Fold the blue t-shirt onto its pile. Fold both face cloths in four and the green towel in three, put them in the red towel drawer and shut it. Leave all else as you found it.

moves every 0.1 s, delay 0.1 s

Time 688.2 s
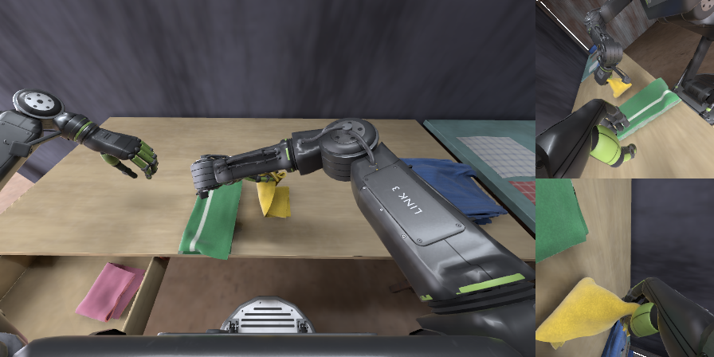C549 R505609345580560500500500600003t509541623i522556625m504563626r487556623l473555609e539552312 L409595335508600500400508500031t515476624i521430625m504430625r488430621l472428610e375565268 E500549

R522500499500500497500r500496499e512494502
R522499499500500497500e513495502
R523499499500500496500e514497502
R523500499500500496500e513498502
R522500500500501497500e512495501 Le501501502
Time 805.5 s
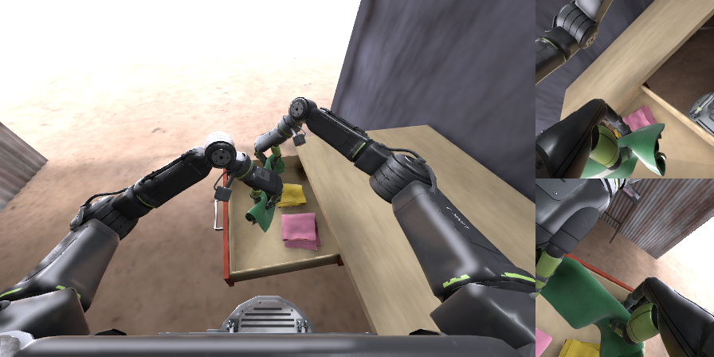C549 R500613366500600500400500501006t526525624i521548625m504544624r488547621l472587610e569572310 L499613322500600500400500500008t506476623i521455624m508451627r488452623l472412610e412590296 E500549

B500499541
B500499534
B500499528
B500499521
B500499514
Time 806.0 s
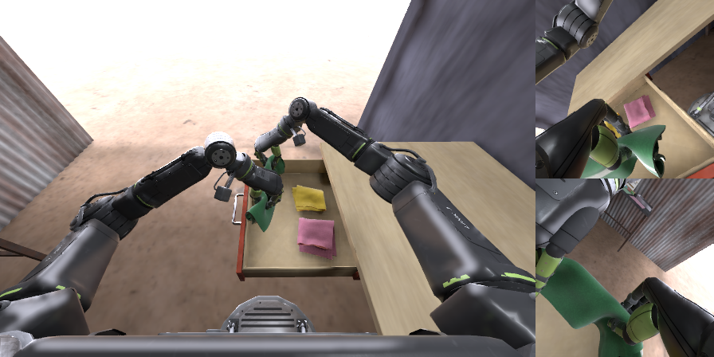C549 R500613366500600500400500501005t527525624i521548625m504543624r488547621l472587610e569572310 L499613322500600500400500500008t505476623i521455624m508451627r488452623l472412610e412590296 E500549

Rt493533488 B500500507
hold
hold
hold
hold
